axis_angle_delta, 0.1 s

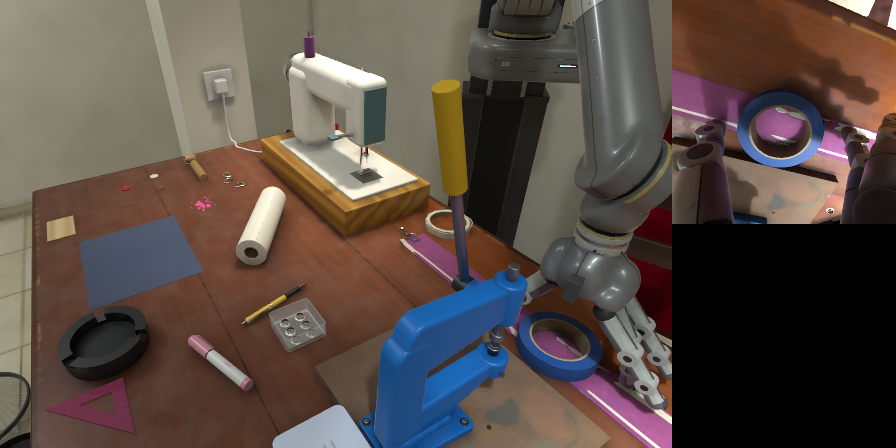R 708 64 788, 0 0 -100, 50 87 0, 152, tips 0 -91 177, 30 124 157, 0 90 178, -30 124 158. Camera 1219 -133 1293, -80 -23 -55, -25 97 -3

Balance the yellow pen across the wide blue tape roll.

position: -0.1 -0.3 2.0; gripper: 13.8; thumb: 0.0 1.1 -0.1; index: 0.0 0.0 0.0; middle: 0.0 -1.2 0.0; ring: 0.0 0.1 -0.1
